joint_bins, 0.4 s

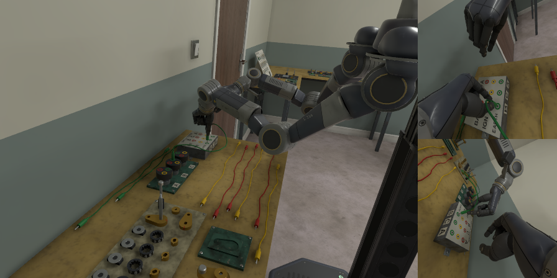R joints 50 46 -51 74 87 -66 -92, 611 -218 957, 57 19 -80, 14 94 32, 8, tips 15 31 124, 16 63 125, 6 43 74, -10 41 66, -21 39 60. L joints -17 53 -11 48 32 -70 -30, 605 -93 900, -7 -7 -100, -57 82 -2, 0, tips 15 -38 125, 17 -54 126, 7 -45 64, -10 -42 57, -22 -41 52. Torso joints 602. Base. Camera 268 914 1333, 28 -87 -40, -94 -33 6

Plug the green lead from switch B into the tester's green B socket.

128 128 128 128 128 128 128 19 128 128 128 128 128 128 128 128 128 128 128 128 128 128 128 128 125 128 126 128 132 125 0 128 128 128 128 128 128 128 128 128 128 128 128 128 128 128 128 128 128 128
